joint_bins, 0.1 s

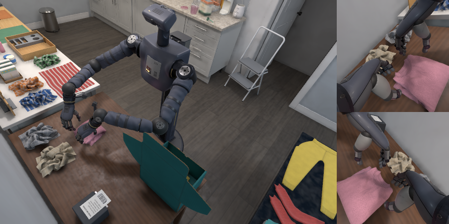R joints 52 32 -51 81 63 -66 6, 614 -135 72, -17 11 -98, 85 53 -9, 57, tips 15 11 124, 21 83 125, 4 83 126, -12 84 122, -27 86 109. L joints 58 17 -64 79 49 -65 33, 605 -14 72, -15 -12 -98, -90 42 9, 57, tips 15 -11 124, 21 -83 125, 4 -83 125, -13 -84 122, -28 -86 109. Torso joints 703. Base. Camera 877 757 1057, -56 -43 -71, -69 72 11

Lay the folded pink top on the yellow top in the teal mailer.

124 129 127 131 122 133 132 154 128 128 128 128 128 128 128 128 128 128 128 128 128 128 128 125 128 127 129 121 132 131 154 128 128 128 128 128 128 128 128 128 128 128 128 128 128 128 128 128 128 128
